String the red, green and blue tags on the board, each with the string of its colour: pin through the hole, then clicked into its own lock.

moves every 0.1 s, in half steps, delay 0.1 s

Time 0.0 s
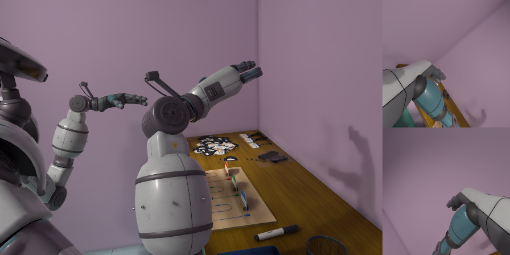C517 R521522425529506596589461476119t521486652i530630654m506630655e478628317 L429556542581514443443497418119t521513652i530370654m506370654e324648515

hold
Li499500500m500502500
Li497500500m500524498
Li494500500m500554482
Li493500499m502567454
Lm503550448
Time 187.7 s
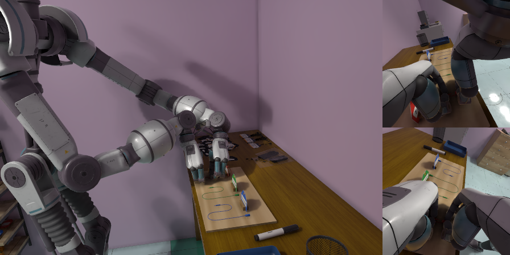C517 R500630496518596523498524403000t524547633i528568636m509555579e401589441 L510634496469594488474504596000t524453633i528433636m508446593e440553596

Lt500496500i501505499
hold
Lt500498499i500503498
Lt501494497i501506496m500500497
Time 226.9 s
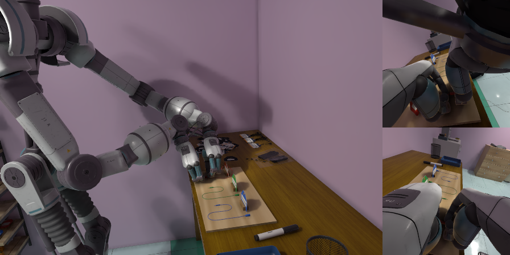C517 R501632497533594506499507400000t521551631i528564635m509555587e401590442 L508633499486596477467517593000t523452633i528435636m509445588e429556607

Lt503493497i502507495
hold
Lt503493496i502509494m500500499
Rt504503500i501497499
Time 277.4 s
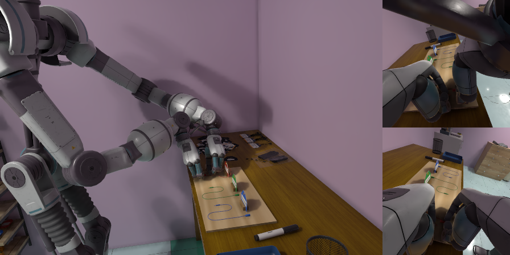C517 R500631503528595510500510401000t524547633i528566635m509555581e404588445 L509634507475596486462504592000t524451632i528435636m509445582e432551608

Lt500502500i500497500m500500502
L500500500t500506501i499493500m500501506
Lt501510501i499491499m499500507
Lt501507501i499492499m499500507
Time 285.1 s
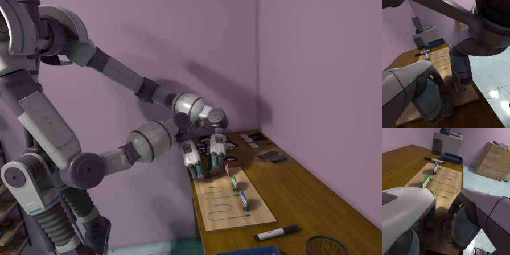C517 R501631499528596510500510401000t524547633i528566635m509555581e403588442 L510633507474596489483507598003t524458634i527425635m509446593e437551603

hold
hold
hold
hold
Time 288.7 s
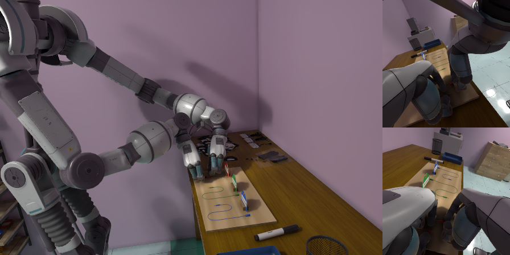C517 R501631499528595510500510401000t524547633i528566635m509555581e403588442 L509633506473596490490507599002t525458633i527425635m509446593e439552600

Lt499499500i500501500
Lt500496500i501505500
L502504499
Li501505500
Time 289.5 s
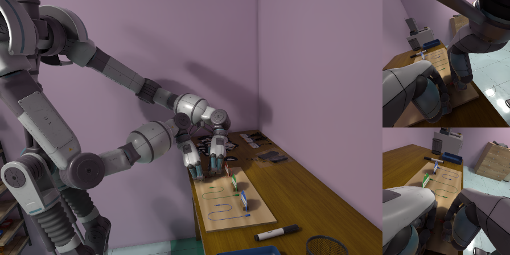C517 R500631499528595510500510401000t524547633i528566635m509555581e403588442 L510634506473596491490507599000t525453632i527433635m509446593e439552600

Lt500497501
Lt500501500
Lt500498498i501504497m500500499
Lt501495497i502507496m500500496
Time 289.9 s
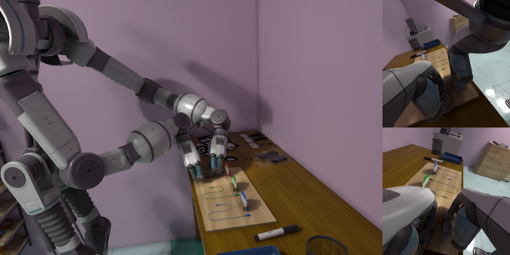C517 R500631499528595510500510401000t524547633i528566635m509555581e403588442 L510633506473596491490507599000t524451633i527433636m509446593e439552600

Lt501493496i502508495
Lm500500496
Lm500500496
Lm500500496
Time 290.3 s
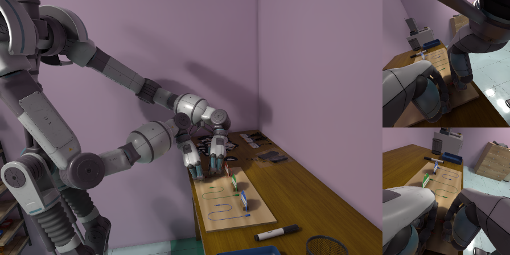C517 R501631499528595510500510401000t524547633i528566635m509555581e403588442 L510634506473596491490507599000t525452632i529434635m509446589e439552599

Lm500500496
hold
Lm500500496
hold
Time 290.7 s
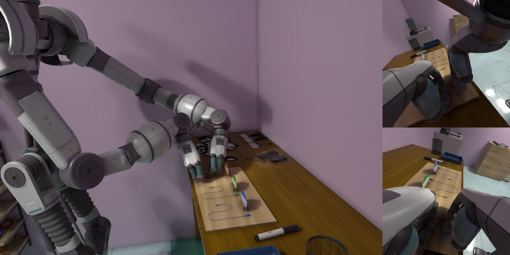C517 R501631499528595510500510401000t524547633i528566635m509555581e403588442 L510634506473596491490507599000t525452632i529434636m509446584e439552599

Lm500500496
hold
Lt501493497m500499498
hold
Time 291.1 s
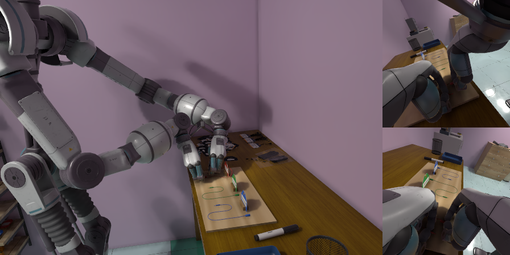C517 R501631499528595510500510401000t524547633i528566635m509555581e403588442 L510634506473596491490507599000t525452632i529434636m509446579e439552599

L500500500
L502498499497498499500
L503496494496496497500t501494497i501507496m500499500
L506494490494492497500t500497499i500505498
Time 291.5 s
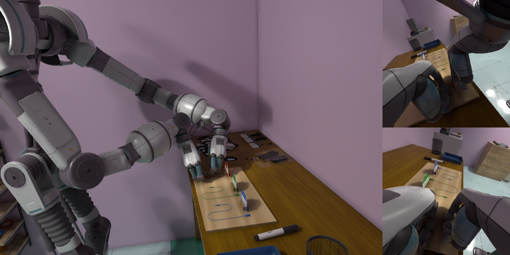C517 R501631499528595510500510401000t524547633i528566635m509555581e403588442 L510634506473596490490508599000t525452633i529434636m509445579e439552600

L507492483490488494500i500504498
L503496480487486493500
L499500478487486493500
L500502482490488494500t501496498i501505497
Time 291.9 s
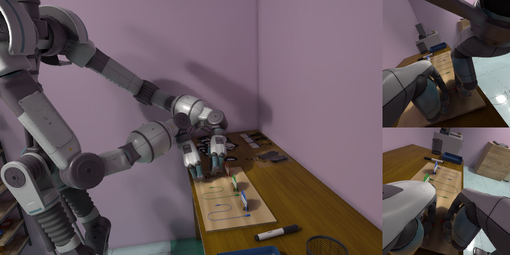C517 R501631499528595510500511401000t524547633i528566635m509555581e403588442 L511632502479596481482515597000t524452633i528434636m509444579e435554601

L499500485493490495500t501497498i501504497
L498502492495494496500i501503498
Li500503498
L497502499m500500501
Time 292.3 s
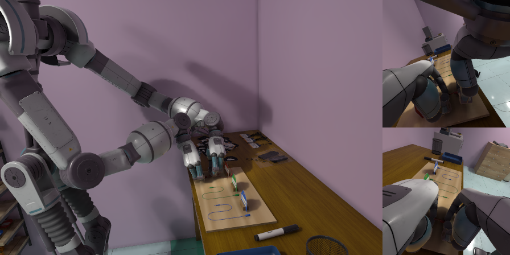C517 R501631499528595510500511401000t524547633i528566635m509555581e403588442 L511633499483595475476520595000t525452633i528435635m509444579e432556602

Lt500497499
hold
hold
R500500500 L500502500499502503500
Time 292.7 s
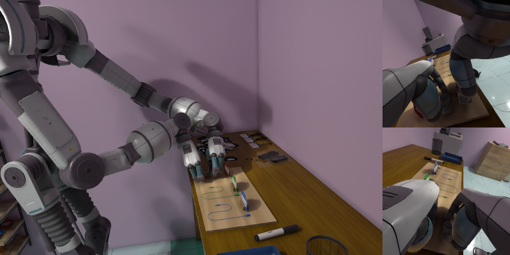C517 R501631499528595510500510401000t524547633i528566635m509555581e403588442 L511633499483595475477521595000t525452633i528434635m509444580e431557602

L500502500499506503500
R500498500 L500500500498508505500
L498500501499508507500
L498500501500508504500
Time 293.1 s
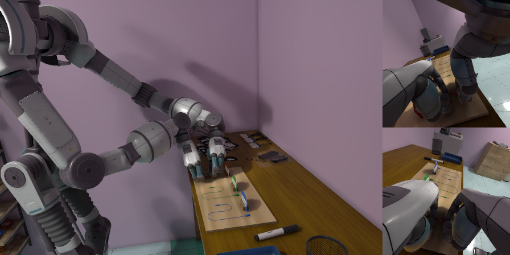C517 R501631499528595510500510401000t524547633i528566635m509555581e403588442 L511633499480595475480521596000t525452633i528434635m509444580e433557601

R500500500 L497500499500508504500
hold
hold
hold
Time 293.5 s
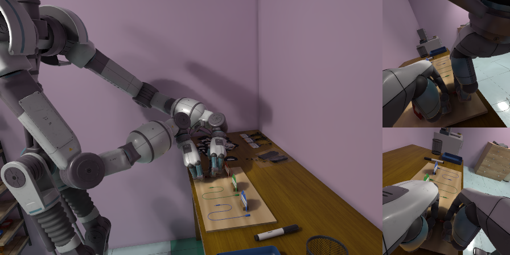C517 R501631499528595510500510401000t524547633i528566635m509555581e403588442 L510633499476594476484521596000t524452633i528434635m509444580e434557599

hold
R497498499
R499498498 L501502502
hold
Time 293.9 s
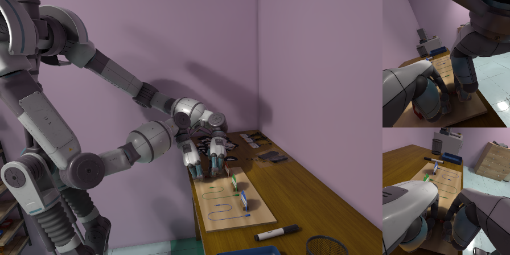C517 R500630499528595510500511401000t524547633i528566635m509555581e403588442 L510633499476594476483520596000t524452633i528434635m509444580e435557599

hold
hold
hold
L500498500
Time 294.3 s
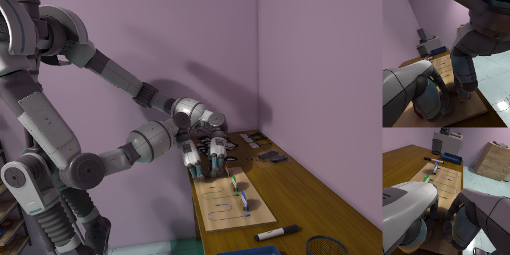C517 R500630498528595510500510401000t524547633i528566635m509555581e403588442 L510633499476594476483520596000t524452633i528434635m509444580e435557598

hold
R503500501 L498498501
hold
hold
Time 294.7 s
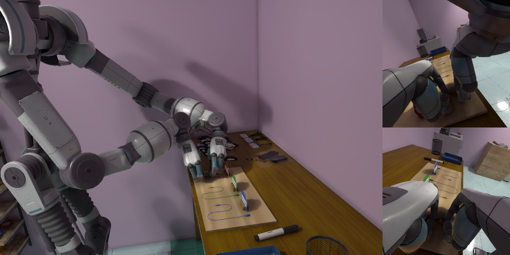C517 R501630499528595510499510401000t524547633i528567635m509555581e403588442 L510632499476594476483520597000t524452633i528434635m509444580e434556599

L497500499
R502500499
Rt500503498 Lt501496498i501504498
hold
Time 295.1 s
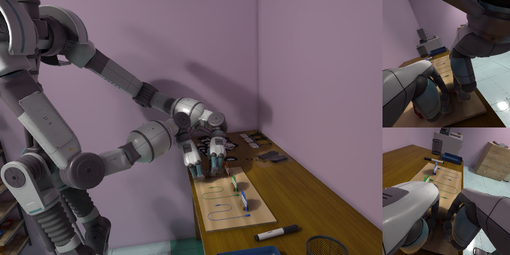C517 R501630498528595510499510401000t524547633i528567635m509555581e403588442 L510632499476594476483520596000t524452633i528434635m509444580e434556599

Ri501497498 Li500503498
Rt500503499i501497499m500500499
hold
hold
